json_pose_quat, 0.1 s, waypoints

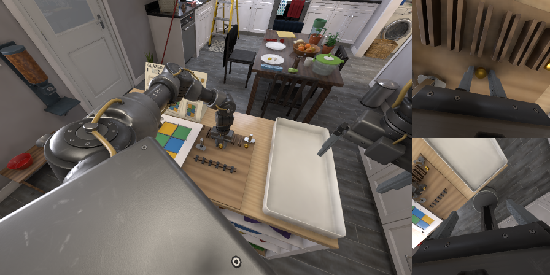R 456 -25 1305, 0 0 -100, 0 -100 0, 110. L 523 404 905, 0 0 -100, 47 -88 0, 33. Base. Head 48 50. Camera 102 58 1616, 43 48 -77, 74 -67 0
{"right": {"position": [0.456, -0.025, 1.305], "rotation": [0.000, 1.000, 0.000, 0.000], "gripper": 0.110}, "left": {"position": [0.523, 0.404, 0.905], "rotation": [0.001, -0.970, -0.244, -0.002], "gripper": 0.033}, "base": [0.000, 0.000, 0.000], "head": [0.839, 0.872]}

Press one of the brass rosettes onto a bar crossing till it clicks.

{"right": {"position": [0.456, -0.025, 1.304]}, "left": {"rotation": [-0.002, -0.970, -0.244, 0.000], "gripper": 0.000}, "head": [0.837, 0.872]}
